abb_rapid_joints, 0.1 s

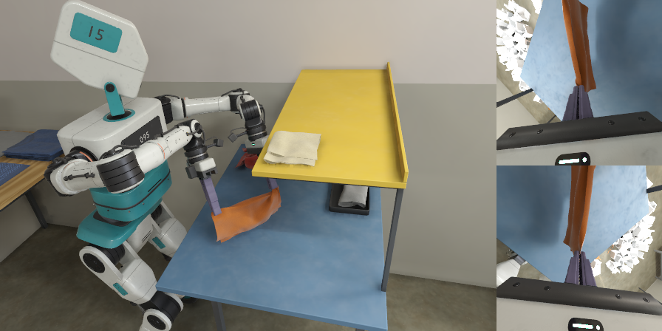R joints 111 16 -98 113 89 -97 41, 417 -73 160, 33 -24 -91, 74 -53 41, 3. L joints 85 37 -72 101 78 -83 -64, 543 103 160, 33 -24 -91, -74 53 -41, 2. Torso joints 289. Base. Camera 887 -815 841, -36 77 -52, 92 37 -9
T_ROB_R: MoveAbsJ [110.9,15.9,-98.0,113.1,89.4,-96.5,40.7], vmax, fine, tool0;
T_ROB_R: g_MoveTo 3.0;
T_ROB_L: MoveAbsJ [85.1,37.4,-72.3,100.9,78.3,-83.4,-63.9], vmax, fine, tool0;
T_ROB_L: g_MoveTo 1.8;
Set_torso [289.3];
Set_base [0.0,0.0,0.0];

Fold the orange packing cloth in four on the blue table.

T_ROB_R: MoveAbsJ [110.8,15.8,-98.3,113.3,89.1,-96.6,41.8], vmax, fine, tool0;
T_ROB_R: g_MoveTo 5.9;
T_ROB_L: MoveAbsJ [84.7,37.1,-72.2,100.2,78.1,-82.4,-65.3], vmax, fine, tool0;
T_ROB_L: g_MoveTo 0.0;
Set_base [0.1,-0.1,0.0];
